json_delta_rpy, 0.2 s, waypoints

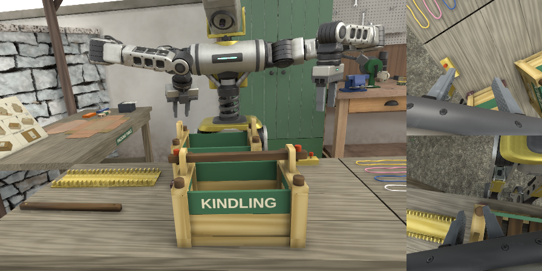R 214 -181 224, -43 -18 -89, -35 94 -2, 32. L 340 299 257, 0 0 -100, 74 -67 0, 67. Base. Camera 1173 2 433, -95 -10 -30, -9 99 -7

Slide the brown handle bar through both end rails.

{"right": {"position": {"x": 27.2, "y": -25.7, "z": 23.1}, "rotation": {"roll": -6.1, "pitch": -4.5, "yaw": -8.8}, "grip": 0.40}, "left": {"position": {"x": 0.3, "y": -0.7, "z": 0.8}}, "base": {"forward": -0.4, "left": 0.0, "turn_left": -0.1}}
